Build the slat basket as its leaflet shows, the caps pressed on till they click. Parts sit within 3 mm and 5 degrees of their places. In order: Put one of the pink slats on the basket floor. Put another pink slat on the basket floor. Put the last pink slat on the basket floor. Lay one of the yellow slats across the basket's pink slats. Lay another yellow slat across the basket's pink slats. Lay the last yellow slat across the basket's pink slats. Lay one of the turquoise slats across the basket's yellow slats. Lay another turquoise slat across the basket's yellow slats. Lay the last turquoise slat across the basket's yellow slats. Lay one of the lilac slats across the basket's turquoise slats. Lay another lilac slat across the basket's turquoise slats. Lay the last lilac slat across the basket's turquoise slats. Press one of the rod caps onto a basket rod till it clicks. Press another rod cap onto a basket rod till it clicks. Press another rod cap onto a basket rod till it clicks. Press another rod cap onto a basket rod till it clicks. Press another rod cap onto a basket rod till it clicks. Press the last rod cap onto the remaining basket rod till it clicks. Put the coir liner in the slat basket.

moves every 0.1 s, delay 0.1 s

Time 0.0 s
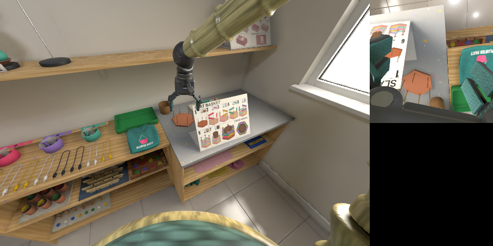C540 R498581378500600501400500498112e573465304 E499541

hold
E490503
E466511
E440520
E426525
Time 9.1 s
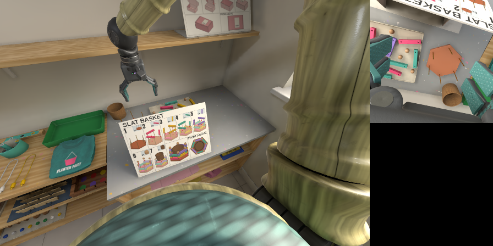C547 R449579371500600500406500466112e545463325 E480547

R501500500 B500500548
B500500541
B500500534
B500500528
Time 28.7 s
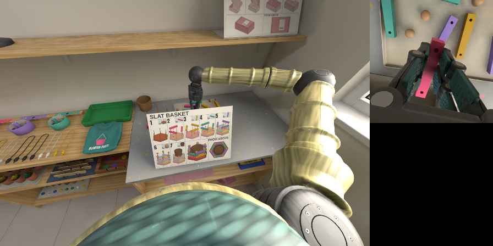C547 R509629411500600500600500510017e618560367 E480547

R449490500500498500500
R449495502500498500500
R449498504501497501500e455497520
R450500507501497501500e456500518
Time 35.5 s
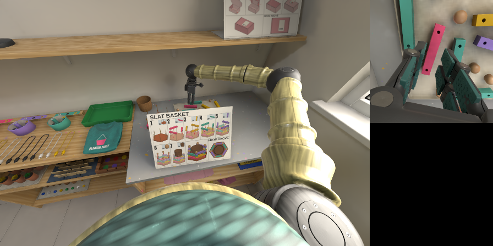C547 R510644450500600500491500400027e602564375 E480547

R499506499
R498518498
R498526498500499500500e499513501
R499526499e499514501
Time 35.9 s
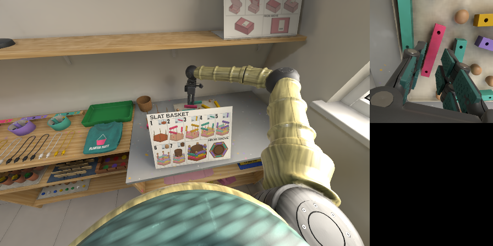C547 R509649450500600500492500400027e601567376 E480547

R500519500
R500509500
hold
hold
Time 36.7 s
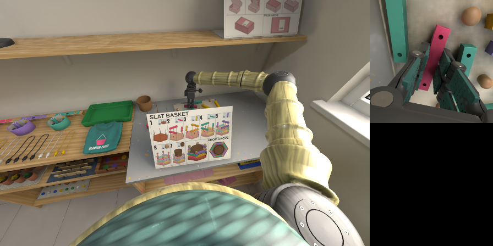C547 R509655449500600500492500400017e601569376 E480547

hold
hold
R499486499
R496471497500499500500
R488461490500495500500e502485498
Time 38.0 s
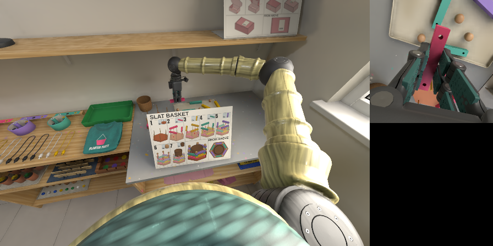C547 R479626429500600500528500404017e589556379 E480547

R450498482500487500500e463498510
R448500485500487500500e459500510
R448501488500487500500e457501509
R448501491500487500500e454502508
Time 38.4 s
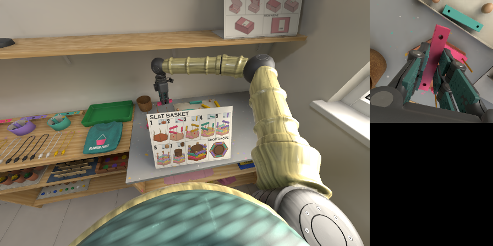C547 R457626423500600500547500412017e571555384 E480547

R451501494500487501500e457502506
R461500497500487501500e465503504
R473500498500487501500
R487500499
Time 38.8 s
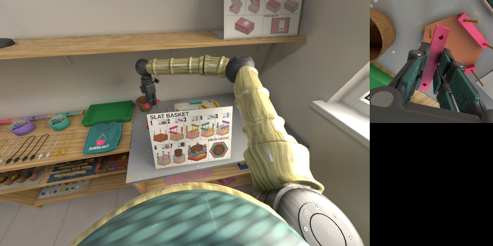C547 R440626421500600499563500422017e555556386 E480547

R496500500501498500500
hold
hold
R500508499500499500500
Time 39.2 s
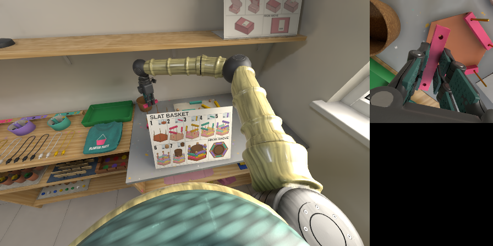C547 R439626421500600500564500424017e554556386 E480547

R499515499
R499516499
R500513500e500509501
R500518499e501512501
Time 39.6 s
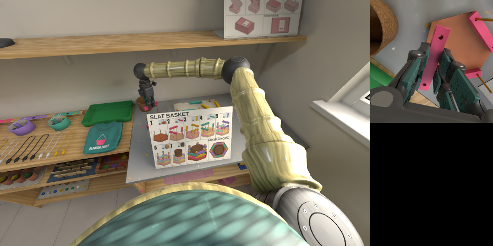C547 R439632421500600500565500424017e554559386 E480547

R500527500e501515501
R500536500e497519502
R500539500
R500533499
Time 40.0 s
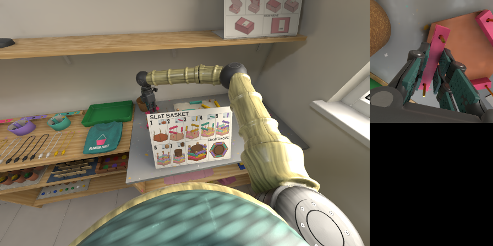C547 R439647421500600500565500424017e553567387 E480547

R499522499500500501500
R500512499
R500504500
hold
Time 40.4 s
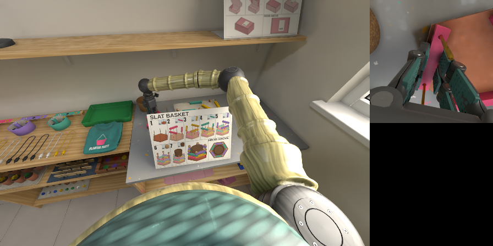C547 R439653421499600500565500424017e552569387 E480547

hold
R500500500500500500510
hold
hold
hold
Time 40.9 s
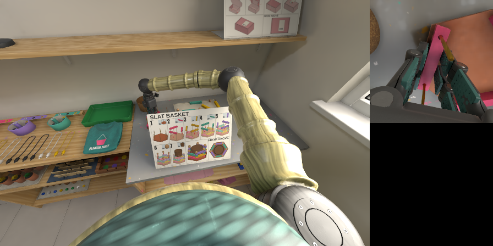C547 R439653421500600500565500424027e552569387 E480547

R500490500e502500500
R499475500e504490499
R500460500e503481499
R500449500e504475498
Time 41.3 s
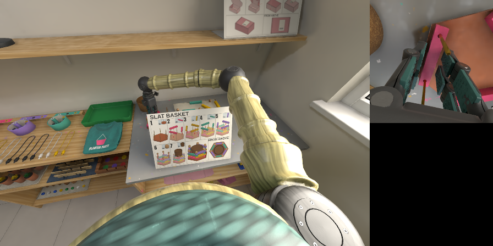C547 R439646421499600500565500424027e553565386 E480547

R510452502500503500500e513475497
R527465506500510500500e524482497
R542480510500516500500e538488495
R550492511500519500500e544495494
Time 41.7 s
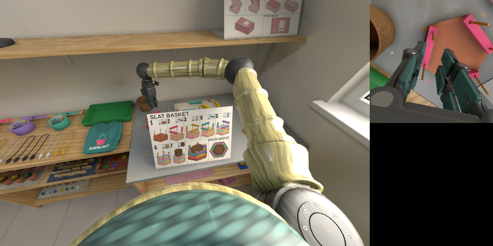C547 R447628423499600501557501418027e564556385 E480547

R552500511499519500500e544499493
R552502512499519499500e542501492
R553504513500519499500e543502490
R552505512500519500500e541502489
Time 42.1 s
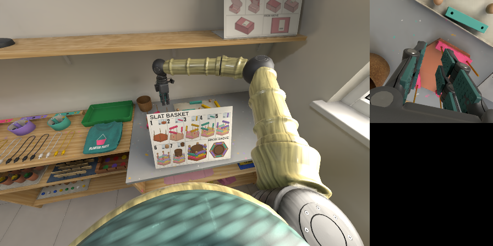C547 R469628428499600500532500405027e583557381 E480547

R553507512500519500500e540504488
R551510511499519499500e538505487
R552512511499519499500e535505487
R551512512500519500500e536505485
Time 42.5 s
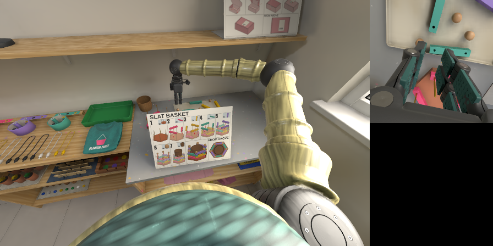C547 R492632433499600500504500400027e600559376 E480547

R551511512500519500500e534507485
R551512511500519499500e533508484
R550512511500519499500e530505484
R551512512500519500500e530506483
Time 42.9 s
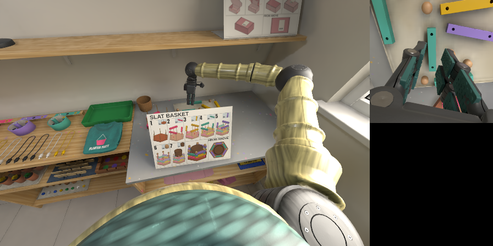C547 R514637438499600500475500403027e614561369 E480547

R550510512500519500500e527506484
R549511511500519499500e525506484
R542510509500519499500e520505487
R531507506500519499500e514503490
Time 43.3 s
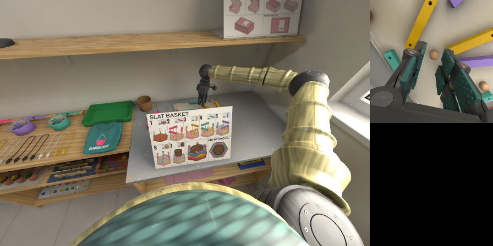C547 R536642443499600500449500414027e624564362 E480547

R519504504500515500500e508501494
R508501502e503502498
hold
hold
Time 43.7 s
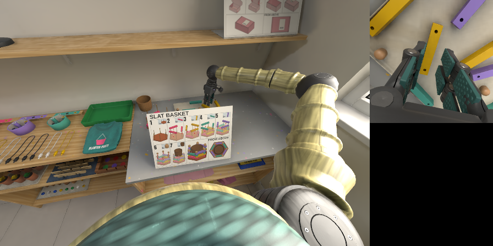C547 R543643445499600500435499424027e627564361 E480547

hold
hold
R499511500501499499500
R499523501
R500526501500499499500
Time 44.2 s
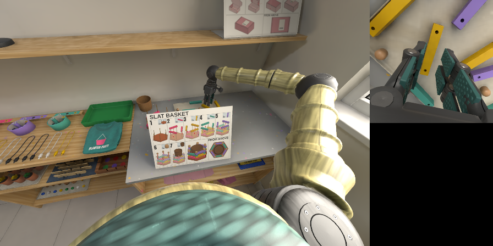C547 R543647445500600500436500423027e626565362 E480547

R500521501
R500512499e499506501
R499505499e500504500
Re500502500
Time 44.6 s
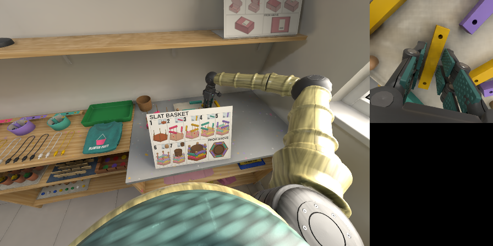C547 R543654446500600500436500423027e625567362 E480547

hold
R500499499500500500473
hold
hold
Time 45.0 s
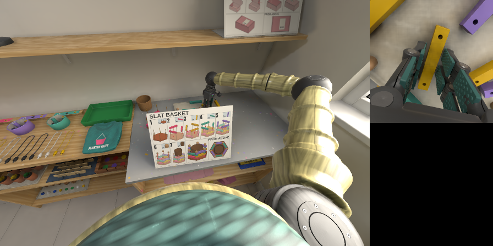C547 R543654446500600500436500423018e625567362 E480547

hold
hold
hold
R498485499
R494471498
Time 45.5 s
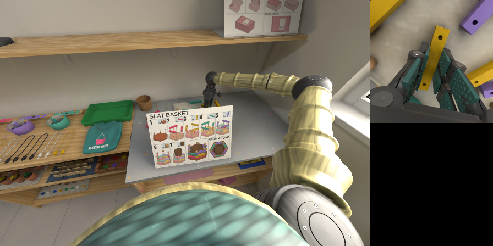C547 R543653445500600500436500423017e625566362 E480547

R482463494500503500500
R469465488500507499500e491488505
R459472485500508499500e484490510
R454480483500508500500e482491511
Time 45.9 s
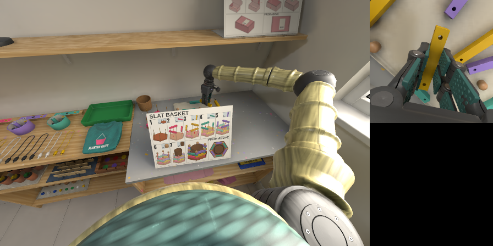C547 R534639442501600501431501427017e622560364 E480547

R451483482500508501500e478490513
R450485481500508500500e475490514
R450484481500508500500e473489514
R451484482500509500500e473490513
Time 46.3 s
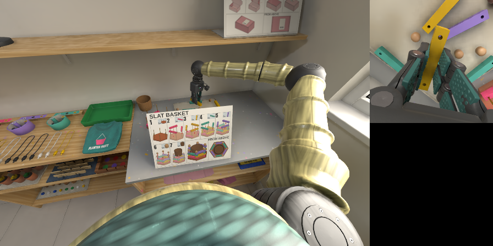C547 R513632434501600501423501436017e611556370 E480547

R451484482500509501500e472492513
R451486481499508501500e470492513
R451490481499508500500e467491513
R450493481500508500500e464491513
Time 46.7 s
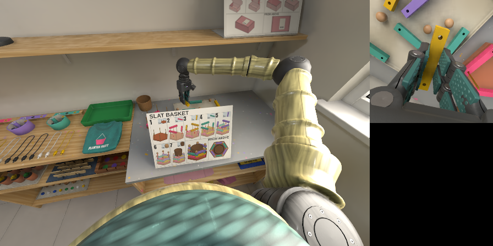C547 R492625426500600500415500447017e598552376 E480547

R449496481500508500500e464493512
R449499481500508501500e461496512
R449501481500508501500e460497511
R449501481500508501500e458497510
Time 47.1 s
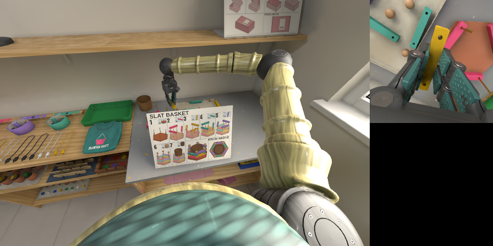C547 R470624418500600500409500458017e581549381 E480547

R449500481500509500500e458496508
R449500481501509500500e457498507
R451500481501508501500e458497505
R454500483500508501500e461497503
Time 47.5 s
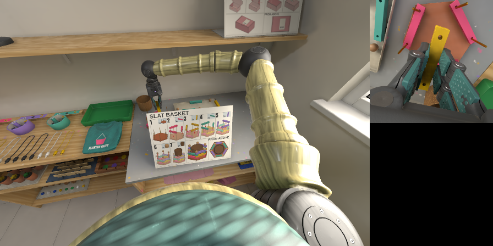C547 R448625410500600500405501470017e562548384 E480547

R463500486500508501500e467499502
R474500490500508500500e477500501
R487500495
hold
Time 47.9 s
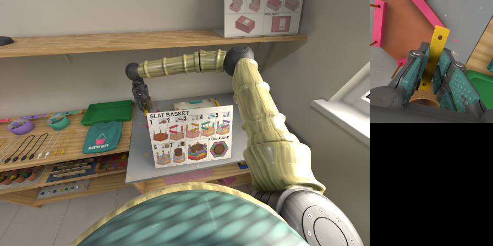C547 R434625404500600500402500481017e551548384 E480547

hold
hold
R500507500
R500514500
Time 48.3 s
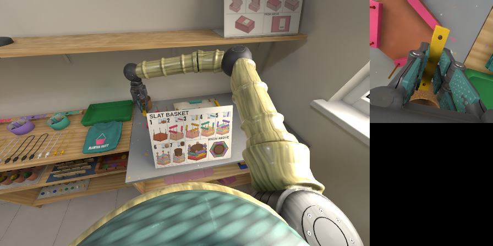C547 R433625404500600500402500481017e551548384 E480547

R501516500
R501513500
R500515499e500511502
R499520499
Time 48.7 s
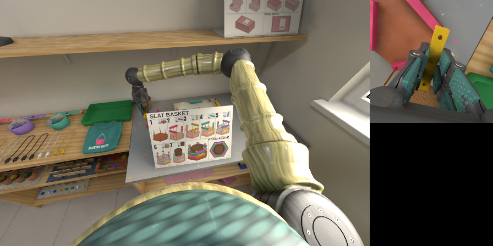C547 R433631404500600500402500481017e550551385 E480547

R500528500
R500531500e499515502
R500526499e499515502
R499517500500501501500e500509501
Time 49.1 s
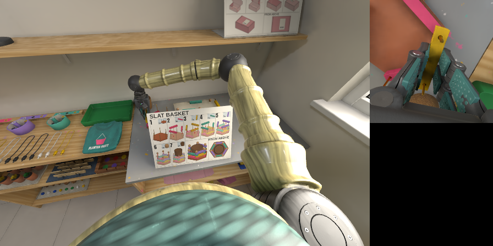C547 R433643404500600500402500481017e549557386 E480547

R500509500e499506501
R500503499500500500500
hold
hold
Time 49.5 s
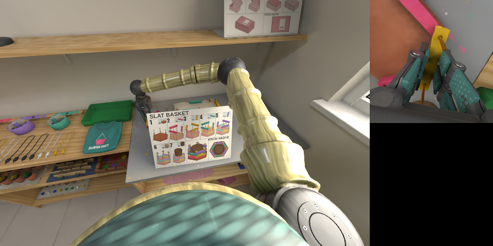C547 R433647404499600500402499482017e549559386 E480547

R500501500500500500510
hold
hold
hold
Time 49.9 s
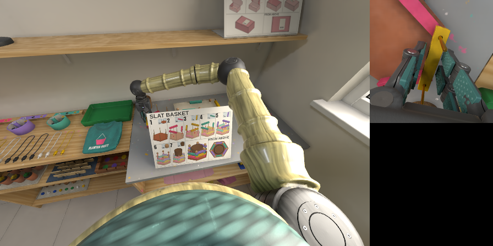C547 R433647404499600500402499481027e549559386 E480547

R499496499
R499482500
R501466500e503484498
R506454502e510480497
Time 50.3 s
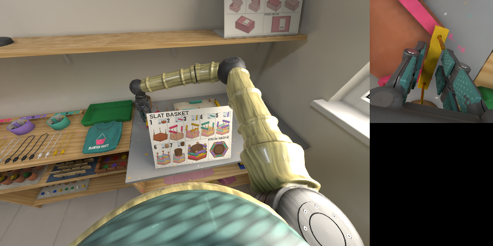C547 R433642404499600500402499482027e550555385 E480547

R514454504e516478496
R529469511e529485496
R544488516e540495496
R553499520e546501495
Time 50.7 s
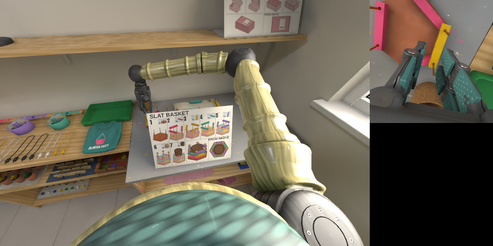C547 R442626408499600500402499481027e562549384 E480547

R554501519500499499500e547501493
R552501518e545503492
R551501518e543504491
R553503520e543504489
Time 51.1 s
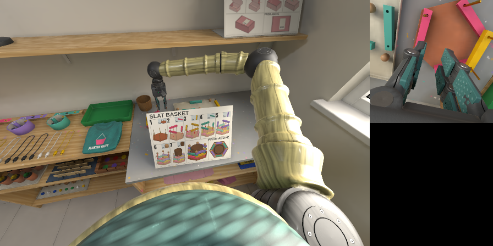C547 R465627416500600500402500481027e582550381 E480547

R553504520500499500500e541504488
R552505519e540506487
R551506518e537508487
R551508518e535506486
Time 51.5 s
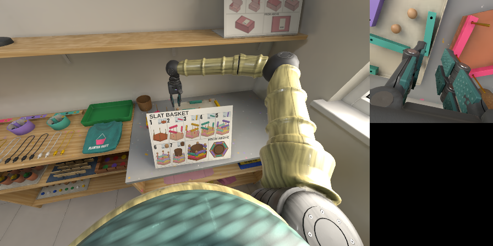C547 R488628425499600500402499480027e599553375 E480547

R552509519e533508486
R551509519500499499500e530507486
R551509518e530509485
R551508518e528508485
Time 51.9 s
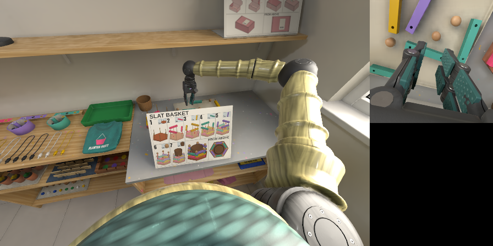C547 R510632433500600500402500479027e613556369 E480547

R552508519e526507485
R551508519e525508485
R550509518e522507486
R551509518500499499500e520505486
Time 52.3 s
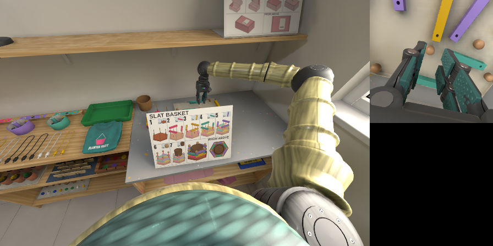C547 R533637441500600500402500479027e624560362 E480547

R551508518e518506487
R549508518e517508488
R546508517e515508489
R537506514
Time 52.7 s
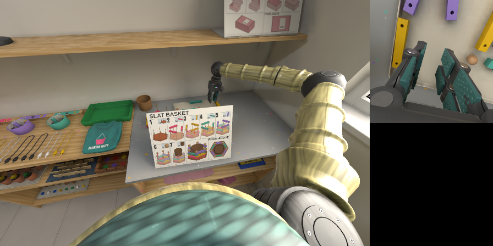C547 R555641449500600500402500478027e631563357 E480547

R527504510
R513501505501499500500
R504500501
hold
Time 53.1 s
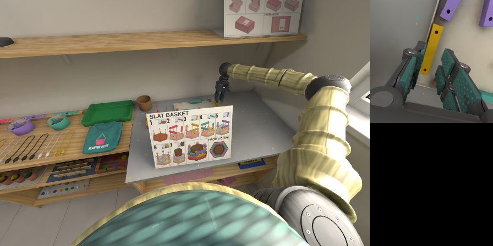C547 R565642453500600500403500477027e633564355 E480547

hold
hold
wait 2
R498498499
hold
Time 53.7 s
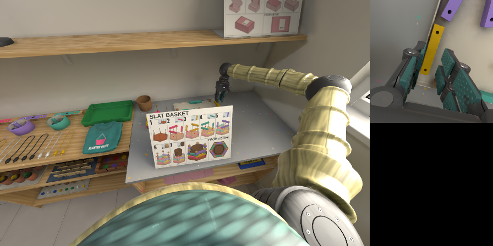C547 R565642453500600500403500477027e633563355 E480547

R499499500
hold
R500501500
R500509500
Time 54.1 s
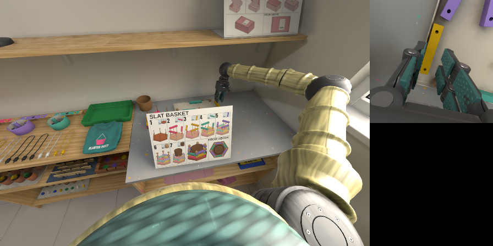C547 R565642453500600500403500477027e633563356 E480547

R500518500499500500500
R500521500
R500518500
R500510500
